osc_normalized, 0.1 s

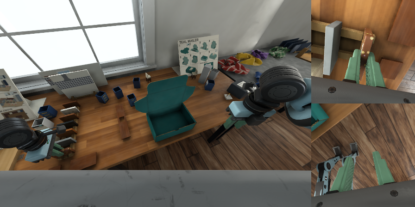R 365 -307 987, -1 -1 -100, 0 -100 1, 34. L 301 440 850, -1 0 -100, -93 -36 1, 11. Base. Head 0 50. Camera 165 0 1360, 64 0 -77, 0 -100 0

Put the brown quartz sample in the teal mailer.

[0.000, 0.000, 0.000, 0.000, 0.000, 0.000, 0.38, 0.000, 0.000, 0.000, 0.000, 0.000, 0.000, 1.00, 0.000, 0.000, 0.000, 0.000, 0.000]
